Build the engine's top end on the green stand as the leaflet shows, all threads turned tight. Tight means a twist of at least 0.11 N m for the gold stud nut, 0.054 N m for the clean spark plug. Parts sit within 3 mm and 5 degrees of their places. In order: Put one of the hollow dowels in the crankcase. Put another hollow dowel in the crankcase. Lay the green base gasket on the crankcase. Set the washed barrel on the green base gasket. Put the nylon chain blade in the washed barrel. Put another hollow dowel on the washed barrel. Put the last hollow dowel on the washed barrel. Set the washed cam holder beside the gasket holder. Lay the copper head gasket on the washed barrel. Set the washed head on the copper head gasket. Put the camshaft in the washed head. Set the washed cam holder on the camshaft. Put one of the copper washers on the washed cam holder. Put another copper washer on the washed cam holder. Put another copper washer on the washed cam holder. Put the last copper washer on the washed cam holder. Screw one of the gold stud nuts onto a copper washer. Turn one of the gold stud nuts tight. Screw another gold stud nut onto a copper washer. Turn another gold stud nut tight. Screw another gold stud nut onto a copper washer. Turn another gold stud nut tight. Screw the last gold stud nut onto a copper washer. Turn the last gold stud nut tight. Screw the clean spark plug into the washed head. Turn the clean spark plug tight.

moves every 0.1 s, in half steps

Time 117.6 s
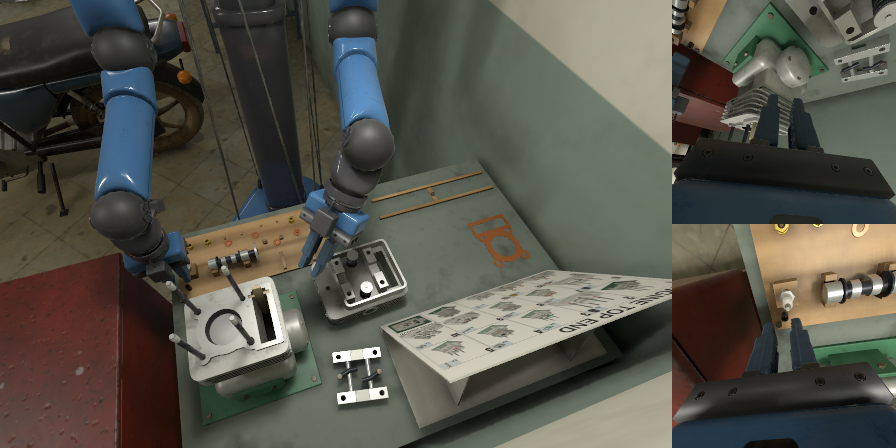C557 R416664320500600500594500533020e402586396 L487634313463580453583505444017e506587418

L540528572516468487500
L540528572516470487500
L538526572515470489500
L536524566515470489500
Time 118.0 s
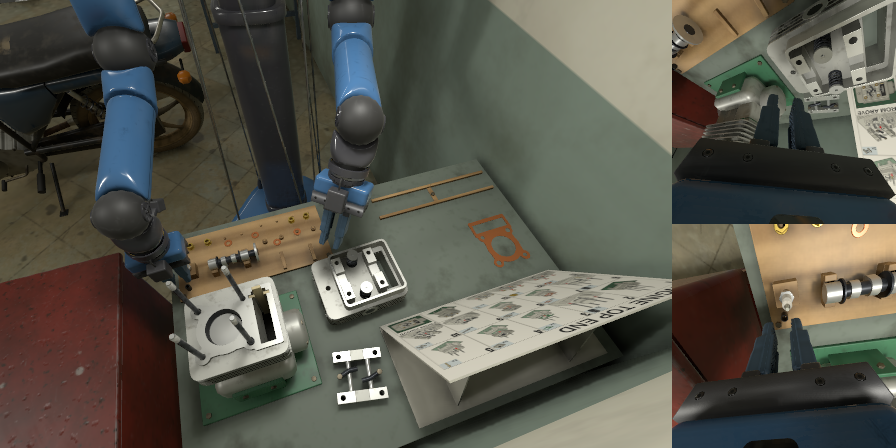C557 R416664320500600500594500533020e402586396 L495640329482588456594503466017e505588433

L527520550511478489500
L517512533507486494500
L508506516
L502502505503498499500
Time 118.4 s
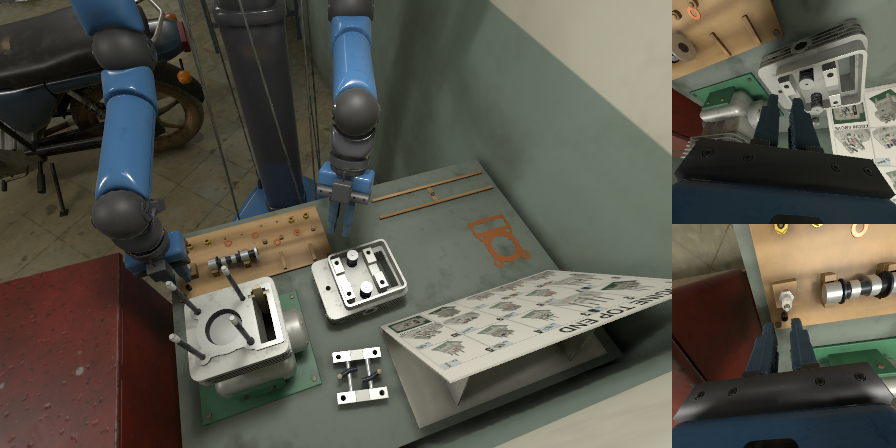C557 R416663320500600500594500533020e402586396 L499643335489590459597500475017e505588439

hold
hold
R501514498
R501530498
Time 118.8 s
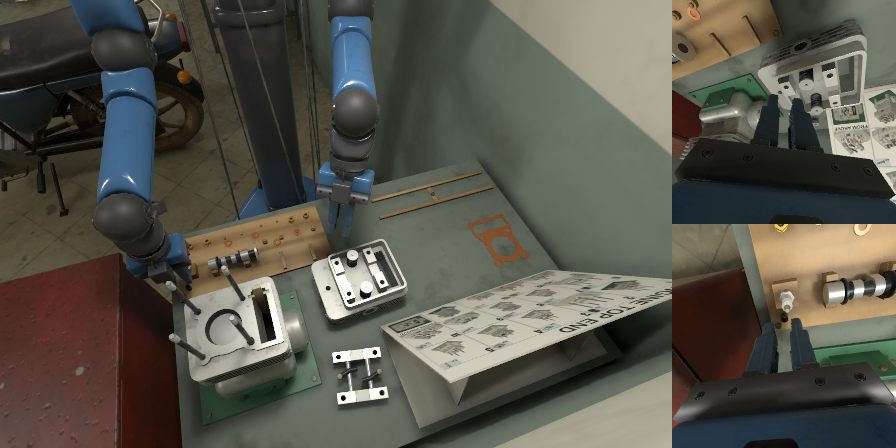C557 R416665319500600500594500533020e402586396 L499643335490591460597500475017e505588439

R501536498
R501536498
R500530500
R500520500
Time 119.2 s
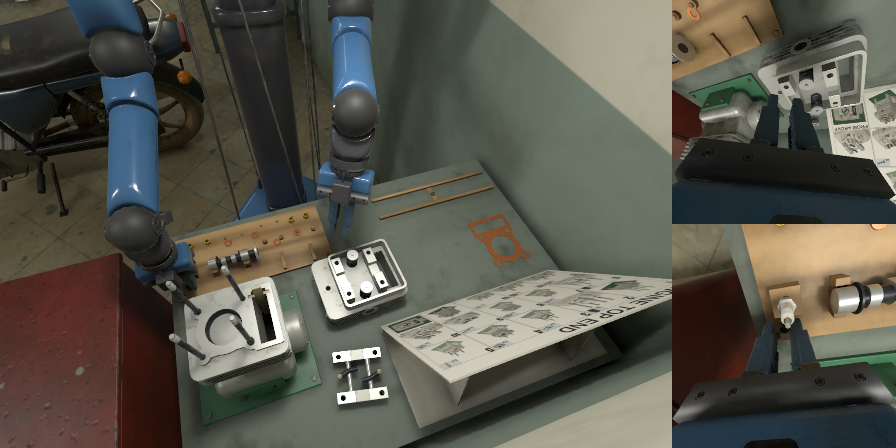C557 R416673319500600500594500533020e403585392 L499643335489591460597500475017e505588439

R500510500
hold
hold
R500500500500500500480
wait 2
